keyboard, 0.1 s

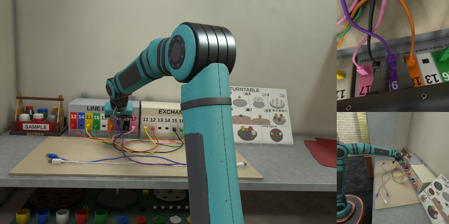R -198 308 1210, -9 82 57, -99 0 -15, 14. Camera 381, 1 19 98, 100 -6 0

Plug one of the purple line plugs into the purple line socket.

> d1 x14
